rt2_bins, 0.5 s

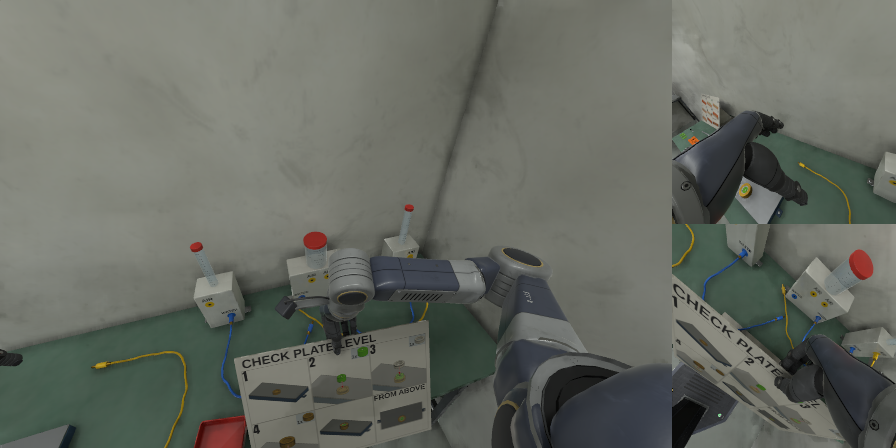R 352 -100 256, -42 0 -91, 91 1 -42, 0, tips 16 41 123, 21 53 125, 5 52 124, -12 51 121, -27 50 109. L 441 421 421, 47 -12 -87, -62 -75 -23, 96, tips 15 12 123, 21 -106 124, 4 -106 125, -13 -107 122, -28 -104 102. Base. Camera 117 -25 773, 76 -24 -61, -30 -95 0

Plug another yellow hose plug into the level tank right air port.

0 105 109 149 127 127 136 255 128 127 129 128 128 128 128 128 128 128 128 128 128 129 128 128 128 128 128 128 128 0 128 128 128 128 128 128 128 128 128 128 128 128 128 128 128 128 128 128
